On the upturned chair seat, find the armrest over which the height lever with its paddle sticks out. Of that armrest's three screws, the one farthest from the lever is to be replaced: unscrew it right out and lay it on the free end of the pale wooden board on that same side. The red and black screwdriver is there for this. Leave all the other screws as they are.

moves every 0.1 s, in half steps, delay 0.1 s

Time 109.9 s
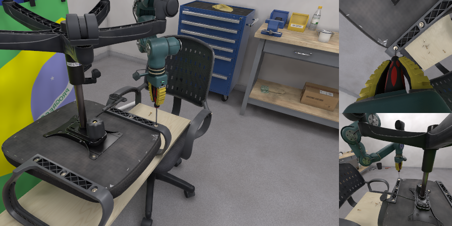C534 R496635472505600503425502566015e481596542

R507508497497382495500
R504506499499392494500
R504500499499440494500
R504494501499500496500
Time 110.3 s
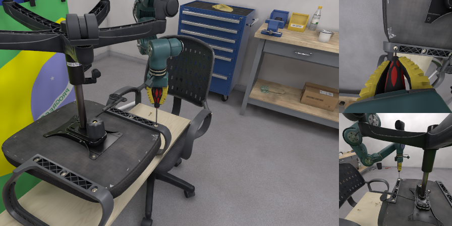C534 R496635472502600507400502502015e481597539

R506492501499556496500
R504496499499596496500
R500500500500612500500
R500500500500616500500
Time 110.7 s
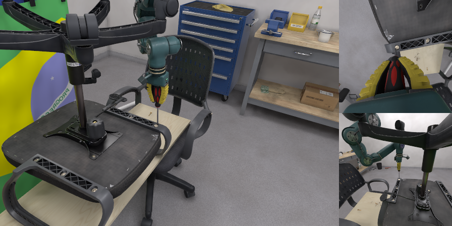C534 R497634472507600503420504560015e481596542

R500500500500616500500
R500500500500616500500
R500498500500616500500
R500500500500616500500
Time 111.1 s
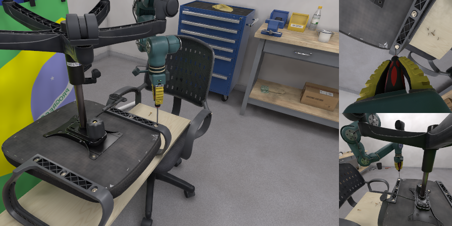C534 R497634472507600497485504599015e479596544

R500500500500616500500
R500500500500616500500
R500500500500616500500
R500500500500616500500
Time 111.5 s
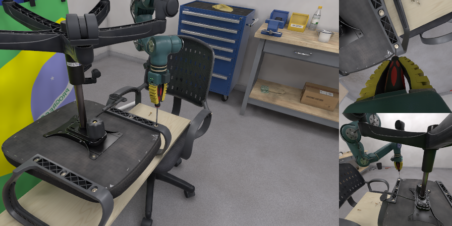C534 R497634472502600493567504574015e476595546

R500500500500616498500
R500500500500616498500
R500500500500616500500
R500498498500616500500
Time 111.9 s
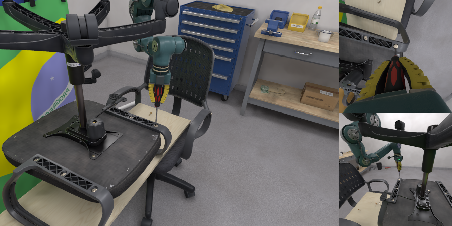C534 R497634472495600495599504484015e475596543

R500500500500616500500
R500500500500616500500
R500500500500616500500
R500498500500616500500
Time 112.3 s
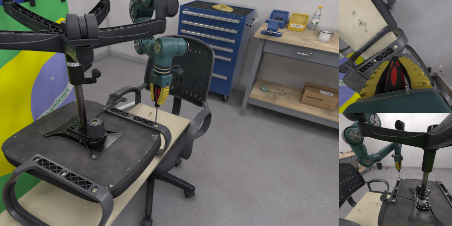C534 R497634472493600500550504413015e478598540

R500498500500616500500
R500500500500608500500
R500500500500568500500
hold
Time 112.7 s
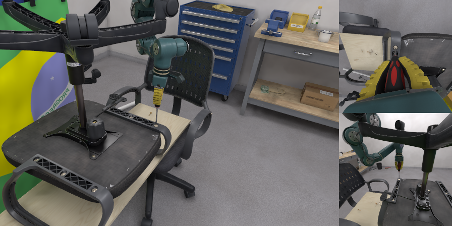C534 R497634472495600505479504402015e480596538

hold
R500498500500500500500
hold
R500500500
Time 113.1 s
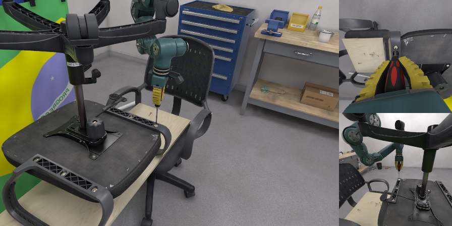C534 R497634472495600506478504403015e480596538

R500502500
R500508500500492500500
R500512500500478500500
R500512500498440500500
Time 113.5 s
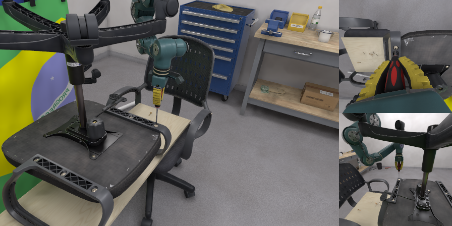C534 R497635472495600506482504402015e480596538

R500512500498404500500
R498510502500386500500
R496508499500382500500
R496508499498382502500
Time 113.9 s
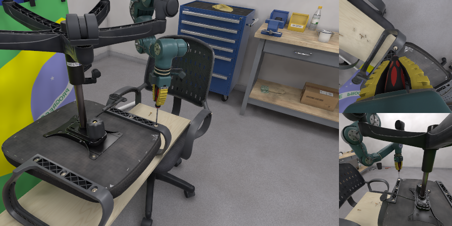C534 R497635472494600501551504414015e478596540

R496508499498382502500
R496508497496382501500
R497508495496382501500
R497508495496382501500
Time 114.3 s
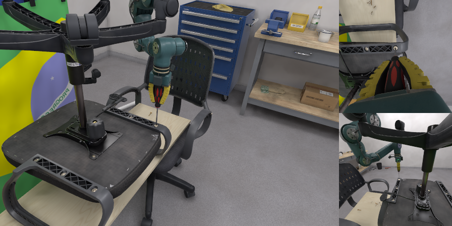C534 R497635473496600497599503486015e476595543

R499508494494382501500
R499508494494382501500
R499508494494382499500
R501508492494382499500
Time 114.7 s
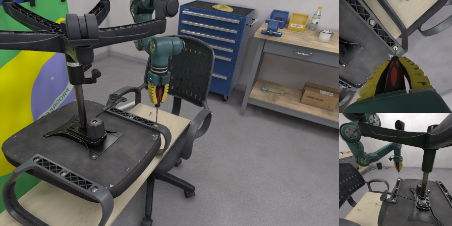C534 R497635473502600496565501576015e477594545

R503508494492382499500
R503508492492382497500
R503508492495382495500
R505508493495382495500
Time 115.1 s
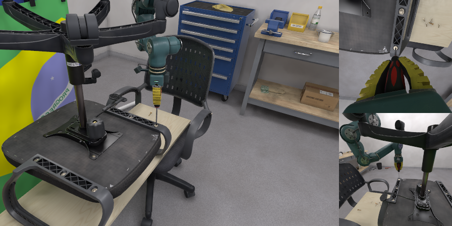C534 R496635473505600499493501600015e478595545

R505508495495382495500
R505508497495382493500
R505508497497382493500
R507508497497382495500e504516488
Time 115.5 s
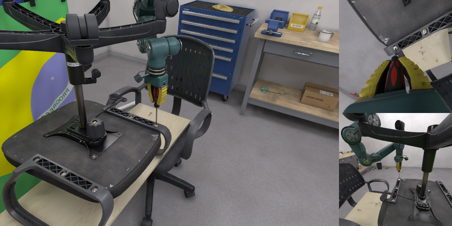C534 R496635472504600505412502548015e481596541

R506506499497392495500e501508492
R504500499499440494500
R504494501499500496500
R506492499499556496500
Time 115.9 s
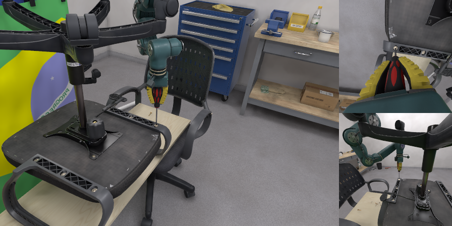C534 R496635472503600506400502506015e481597539

R504494499498596498500
R500498500500614498500
R500500500500616500500
R500500500500616500500
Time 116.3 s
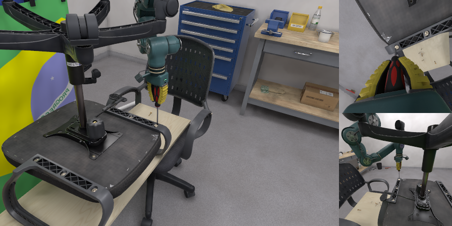C534 R497634472507600501435504576015e480597542

R500500500500616500500
R500500500500616500500
R500500500500614500500
R500500500500616500500
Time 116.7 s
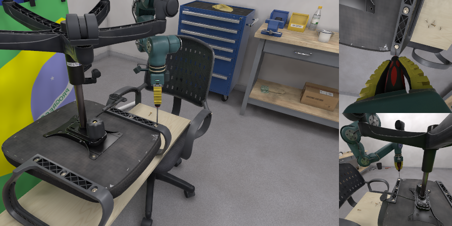C534 R497634472505600495518504598015e478596545

R500500500500616500500
R500500500500616500500
R500500500500616500500
R500500500500616500500
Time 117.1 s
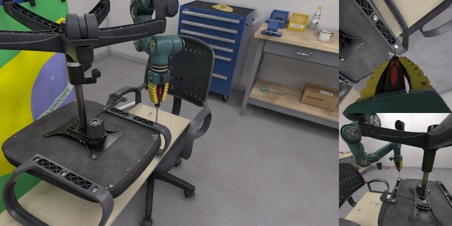C534 R497634472499600493587504548015e475596545

R500500500500616500500
R500500500500616498500
R500498498500616500500
R500500500500616500500
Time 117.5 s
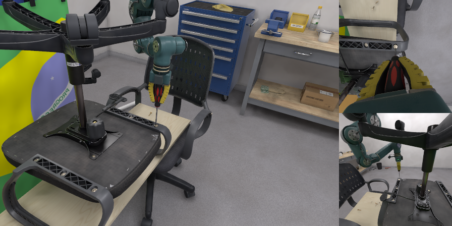C534 R497634472494600496593504463015e476597542

R500500500500616500500
R500500502500616500500
R500498500500616500500
R500500500500616500500
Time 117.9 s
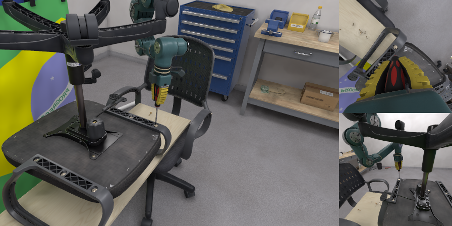C534 R497634472493600502530504405015e479598539

R500500500500608500500
R500498500500568500500
hold
R500500500
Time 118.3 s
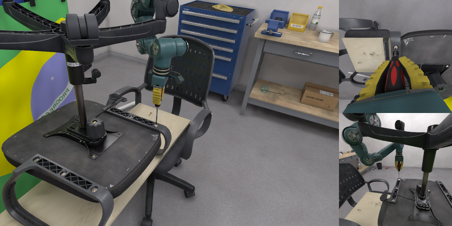C534 R497634472495600506478504403015e480596538

R500500500500500500500
hold
R500500500
R500508500498492500500e495492505
R500514500498478500500e495498507
R500512500500442500500e493508505
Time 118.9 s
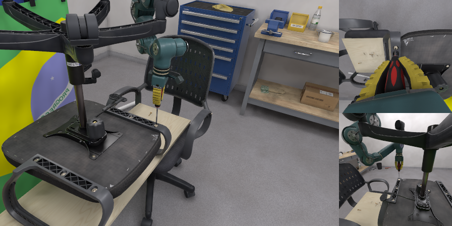C534 R497635472495600505482504402015e479595539

R500508500500404502500
R498508502500386502500
R496508499498382500500
R496508499498382502500
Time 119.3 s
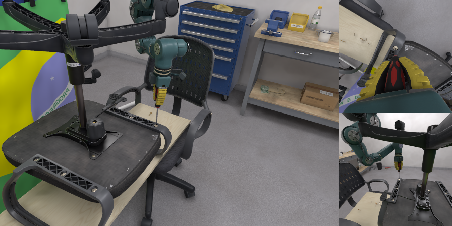C534 R497635472494600501551504414015e477596541

R498508498498382502500
R496508497498382502500
R497508495496382501500
R499508496494382501500
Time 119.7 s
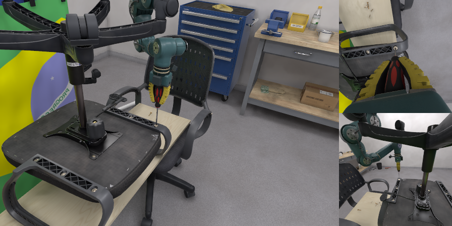C534 R497635472496600497597503475015e476595543

R499508494494382501500
R499508494494382499500
R499508494494382499500
R501508492494382499500
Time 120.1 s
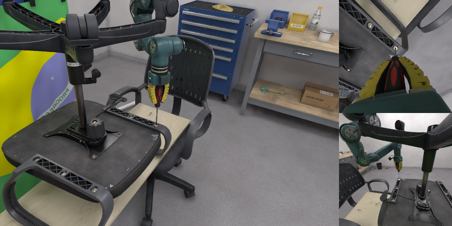C534 R497635473501600496573502568015e477594545

R503508492494382499500
R503508492494382497500
R503508494493380495500
R505508495495380495500
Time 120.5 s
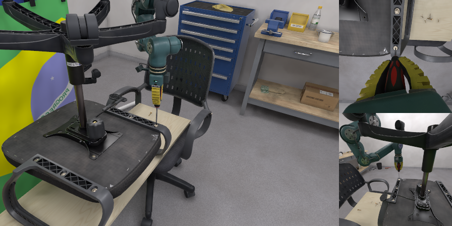C534 R496635473505600500493501600015e479595544

R505508495495382495500
R505508497497382495500
R505508497497382493500
R505508497497382493500
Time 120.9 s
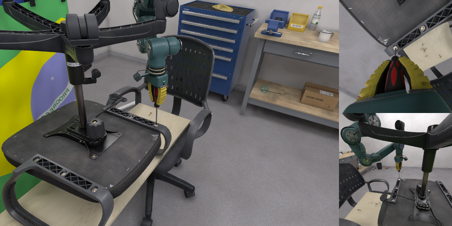C534 R496635472505600504425501566015e481596541

R506506499499392496500
R506500499499440496500
R504494501499498496500e499488506
R504492501499556496500
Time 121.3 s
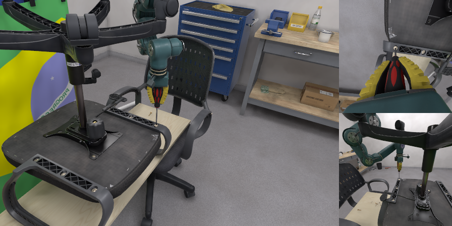C534 R497635472502600507400502502015e481597539

R504496499499598496500e500500512
R500500500500614498500
R500498500500614500500
R500498500500614500500
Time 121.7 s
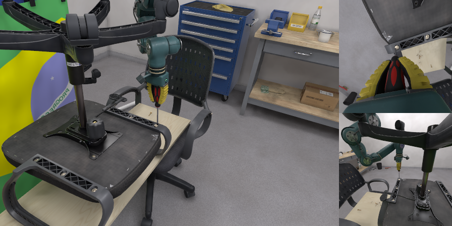C534 R497634472507600503420504560015e481596542

R500500500500616500500
R500500500500616500500
R500500500500616500500
R500500500500616500500
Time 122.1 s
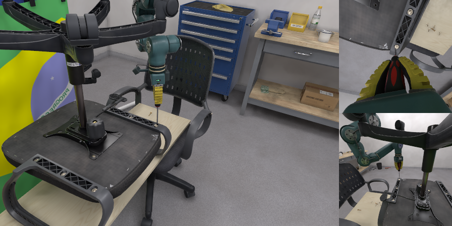C534 R497634472506600496496504600015e478595545

R500500500500616500500
R500500498500616500500
R500500500500616498500
R500500500500616498500
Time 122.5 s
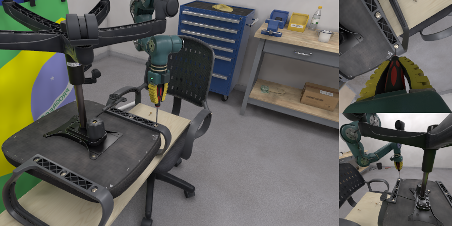C534 R497634472500600493582504558015e475595545

R500498500500616500500
R500498500500616500500
R500500500500616500500
R500500500500616500500
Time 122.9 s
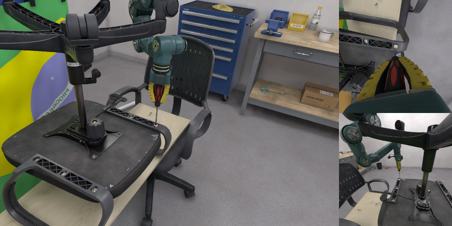C534 R497634472495600494599504484015e475596543

R500500500500616500500
R500500500500618500500
R500500500500618500500
R500500500500616500500
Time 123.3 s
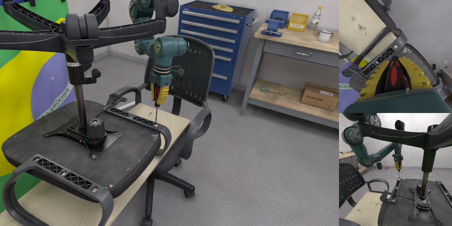C534 R497634472493600501539504408015e478598539

R500500500500606500500
R500498500500566500500
R500498500500524500500e499488504
hold
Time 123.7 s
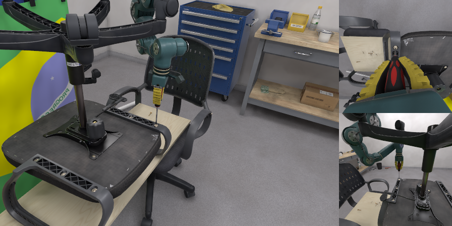C534 R497634472495600505479504402015e480596538

hold
hold
R500500500
R500504500500496500500
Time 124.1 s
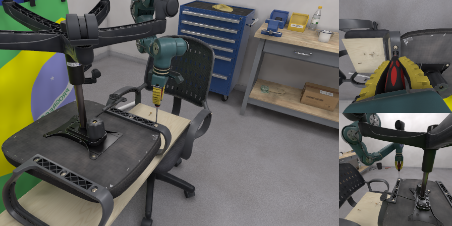C534 R497634472495600505478504403015e480595539

R500512500500488500500
R500512500500460500500e495508503
R500512500500420498500e490512509
R500512502498392498500
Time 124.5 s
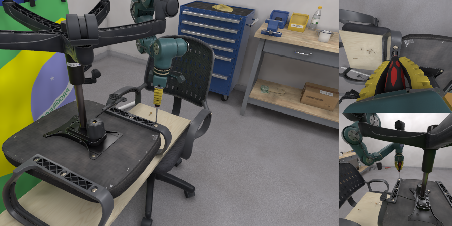C534 R497634472494600504510505401015e479596538

R500512502498384500500
R498512500498382500500
R498512500500382500500
R498512500498382500500
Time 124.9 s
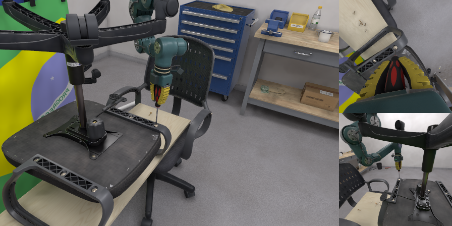C534 R497634472494600499577504436015e477596541

R496512499498382502500
R496512497496382501500
R496512497496382501500
R497512495496382501500
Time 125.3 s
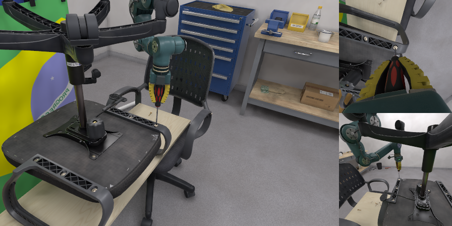C534 R497634473499600495595502530015e476595544

R499512496496382501500
R501512494494382499500
R501510494494382497500
R503510494494382497500
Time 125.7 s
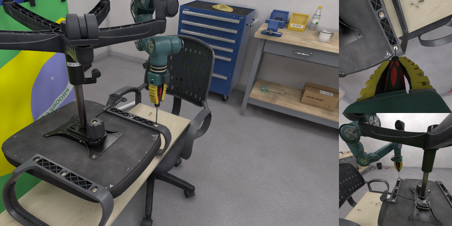C534 R497635473503600497547501588015e477595545

R503506494494380497500
R503506494495380495500
R505506495495382495500
R505506495495382495500
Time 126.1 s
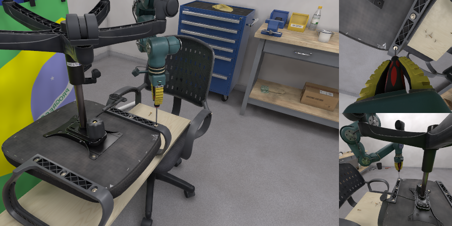C534 R496635472505600502451501587015e480596543

R505506497497382495500
R507506497497382495500
R507506497499380496500
R504502499499412494500
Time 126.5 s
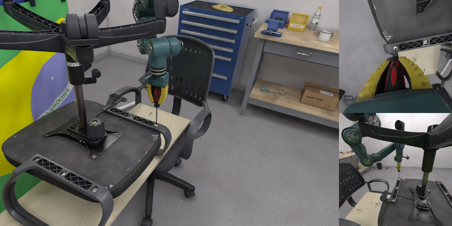C534 R497635472502600506401501516015e481597539

R504496499499470494500e499490504
R504492501499530496500
R504494499499580496500
R502498500500608498500e498504512
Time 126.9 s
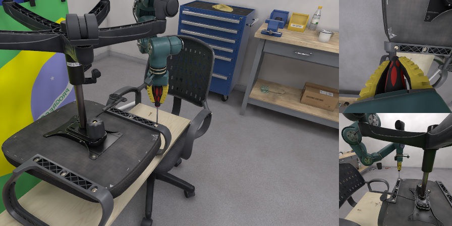C534 R497634472506600504405504531015e481596541

R500498502500614500500
R500498500500614500500
R500500498500616500500
R500502500500616500500
